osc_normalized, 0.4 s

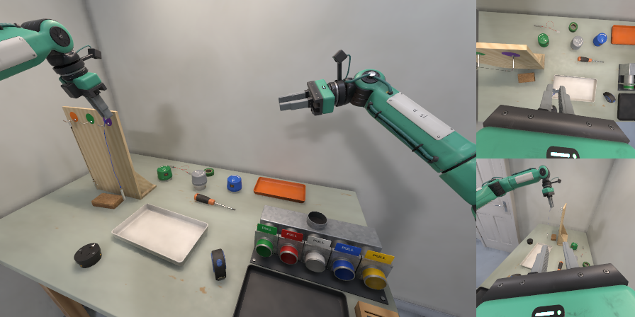R 710 -83 469, 7 98 -20, 96 -1 29, 30. L 713 466 429, 34 -12 -93, -38 -93 -1, 13. Base. Head 4 27. Camera 147 7 577, 89 6 -46, 7 -100 0

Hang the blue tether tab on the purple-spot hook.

[0.000, 0.000, 0.000, 0.000, 0.000, 0.000, 0.46, 0.105, 0.218, -0.068, 0.057, -0.007, 0.169, 1.00, 0.000, 0.000, 0.000, 0.000, 0.000]
